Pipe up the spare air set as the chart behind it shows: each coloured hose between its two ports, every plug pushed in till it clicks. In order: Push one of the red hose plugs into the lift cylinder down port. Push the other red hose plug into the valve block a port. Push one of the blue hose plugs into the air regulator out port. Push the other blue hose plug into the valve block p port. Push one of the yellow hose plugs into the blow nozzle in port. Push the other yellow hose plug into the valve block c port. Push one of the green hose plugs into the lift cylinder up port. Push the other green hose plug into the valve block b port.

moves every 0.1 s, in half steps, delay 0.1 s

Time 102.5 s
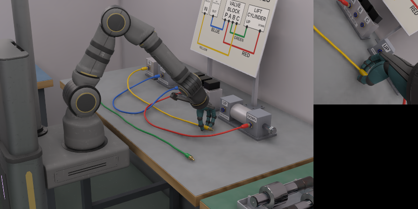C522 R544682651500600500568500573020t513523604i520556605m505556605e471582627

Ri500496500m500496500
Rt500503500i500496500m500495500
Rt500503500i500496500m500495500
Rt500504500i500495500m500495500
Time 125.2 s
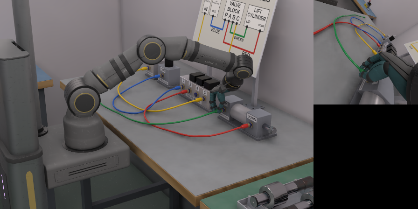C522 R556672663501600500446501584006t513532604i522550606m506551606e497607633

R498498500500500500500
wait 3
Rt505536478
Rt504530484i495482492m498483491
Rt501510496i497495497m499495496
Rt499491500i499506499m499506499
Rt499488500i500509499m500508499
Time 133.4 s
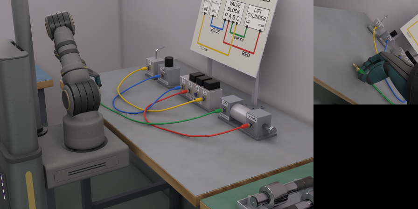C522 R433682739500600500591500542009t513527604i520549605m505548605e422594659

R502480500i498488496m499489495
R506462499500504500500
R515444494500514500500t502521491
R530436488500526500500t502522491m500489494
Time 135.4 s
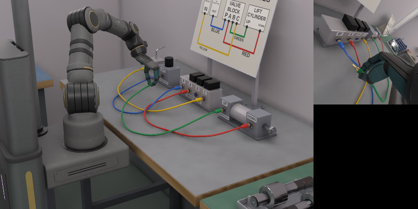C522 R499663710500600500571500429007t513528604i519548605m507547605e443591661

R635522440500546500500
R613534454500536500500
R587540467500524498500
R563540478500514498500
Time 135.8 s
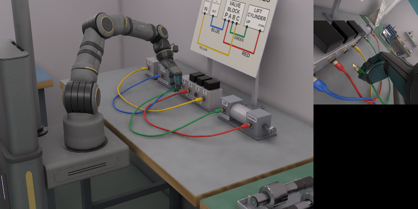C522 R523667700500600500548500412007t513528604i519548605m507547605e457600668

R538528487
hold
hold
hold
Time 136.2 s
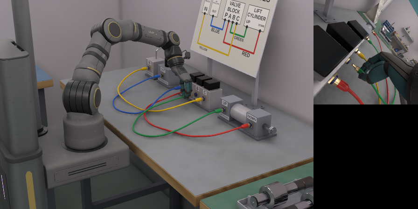C522 R529671698500600500544500410007t513528604i519548605m507547605e460603669

R502500498
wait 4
R498498498
hold
hold
R500500498
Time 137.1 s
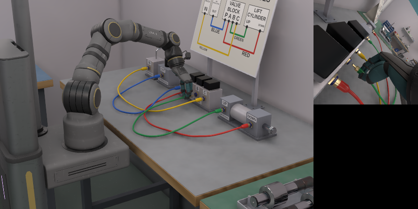C522 R529671698500600500544500410007t513528604i519548605m507547605e459603669

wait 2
R504500499
R508498499500496502500
R510498501500494502500
R512498503
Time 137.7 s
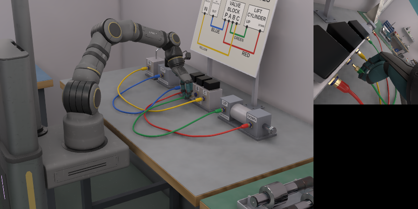C522 R529672698500600500544500410007t513528604i519548605m507547605e460603669

R511500505
R513500506
R513500506
R513498506
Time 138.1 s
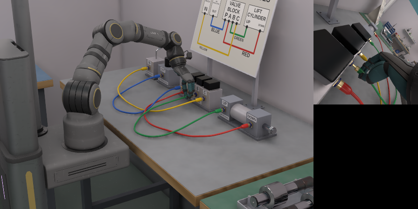C522 R531672699500600500546500411007t513528604i519548605m507547605e461605670

R512498503
hold
R502500498
hold
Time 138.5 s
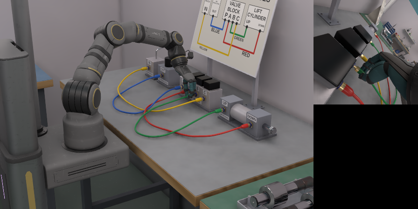C522 R532671700500600500546500411007t512528604i519548605m507547605e462605670

hold
hold
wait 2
R504500502
R507500505t505533483i498483492m497484491
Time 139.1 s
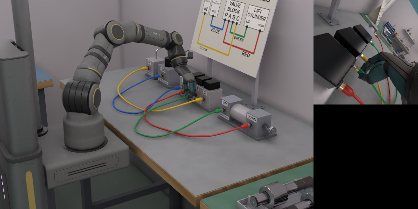C522 R532671700500600500546500411007t512528604i519548605m507547605e462605670

R511500507t506537479i497481491m497482490
R513500510t506537478i498480490m497481489
R515500512
R514500514t506538478i497480490m498481489
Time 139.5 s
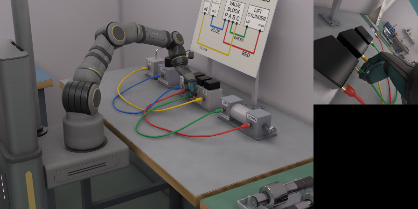C522 R533671700499600499546500411006t512529604i520547605m506547605e463607670

R514500516
R516502516
R518502514i496479490m499479488
R521502511
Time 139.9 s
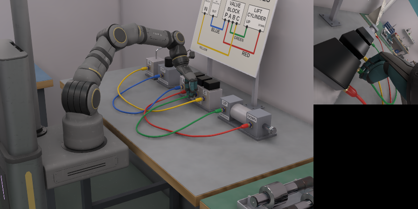C522 R533671701499600499545500411006t511530604i519548606m505548606e464608671

R521502509
R518502504
R512502502
R506502499
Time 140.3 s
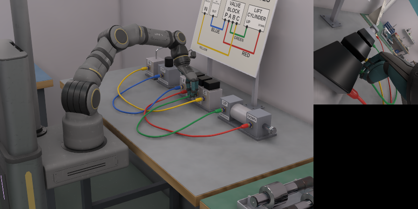C522 R534671701499600499545500411006t510530604i519548606m504548606e466609671

R499502496
R495502493
hold
hold
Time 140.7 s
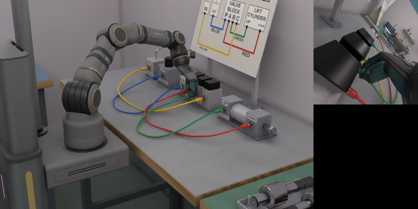C522 R534671701500600500546500411005t512530604i520548606m505547606e464608671

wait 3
Rt505534481i496482491m499483489
Rt502513495i499499499m500500497
Rt501484501i501519501m500518500
Rt500474501i499525500m500523500
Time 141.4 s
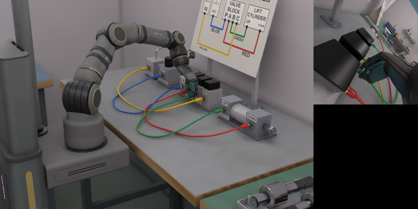C522 R534671701500600500546500411007t513530604i521550606m505549605e464607670

Rt500469500i500525499m500526500
R500498498t500480499i499515498m500516499
Rt500493499i499506499m500507499
hold
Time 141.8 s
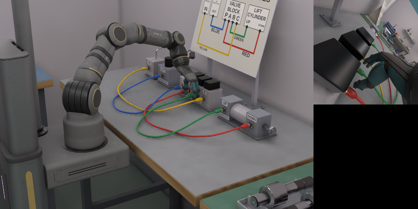C522 R534672701500600500546500411061t513502604i521574605m505575605e464607670

Rt500501500
hold
Rt500501500
hold
R499490496i500502500
R495472493
R482456486
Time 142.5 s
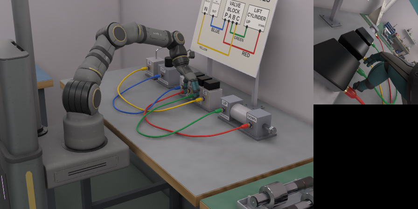C522 R533671701500600500546500411060t513503604i520576605m505576605e463607670

R463446477i499500500
R440442464500494500500i500499500
R419436452500482500500
R408430444500466500500
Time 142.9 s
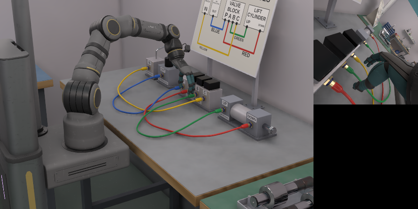C522 R526661696500600500549500413061t513503604i520576605m505576605e456596664

R406424444500450500500
R416424449498442502500
R429430455498444502500
R444442463498450502500
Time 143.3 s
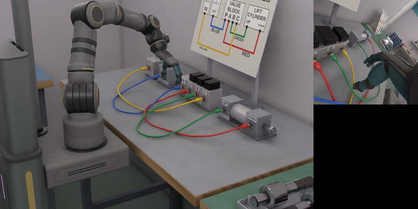C522 R513651689501600501568500426060t513503604i520576605m505576605e447584650

R459454473500462502500
R472468482500474502500
R485482490
R495492495498494500500
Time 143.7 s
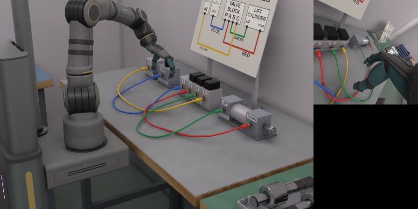C522 R506644685500600500582500442060t513503604i520576605m505576605e446577632

hold
hold
hold
hold
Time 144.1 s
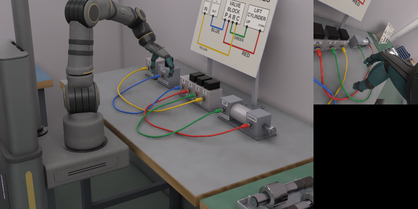C522 R506643685500600500582500443060t513503604i520576605m505576605e446577631

hold
hold
hold
hold
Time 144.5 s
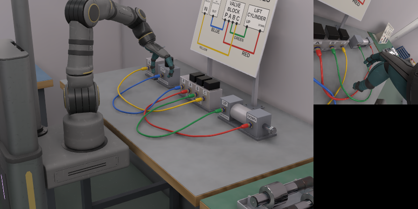C522 R506643685500600500582500443060t513503604i520576605m505576605e446577631

hold
hold
hold
hold
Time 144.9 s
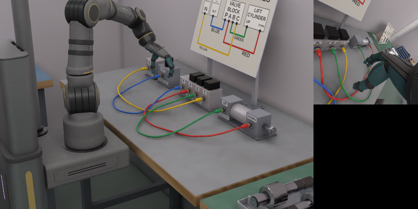C522 R506643685500600500582500443060t513503604i520576605m505576605e446577631

done
